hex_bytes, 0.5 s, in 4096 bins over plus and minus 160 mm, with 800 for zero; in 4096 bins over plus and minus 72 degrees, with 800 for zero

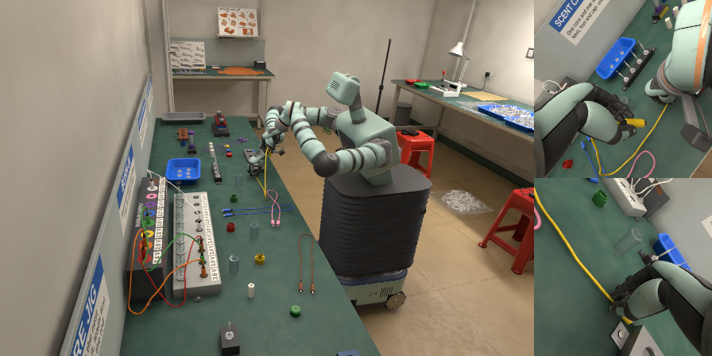R -20 732 1486, 0 100 1, -89 0 -45, 2, tips 13 30 105, 20 44 106, 5 46 106. L 40 584 1420, 9 99 5, 100 -9 -1, 6, tips 12 -30 104, 19 -49 105, 5 -48 104. Base. Camera 747, 2 45 89, 100 -5 0

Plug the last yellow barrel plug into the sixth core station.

85D8B6825800800800FFF7F37D281580881C80680380E803800800800800800800FFF800800800800800800800800800800800800
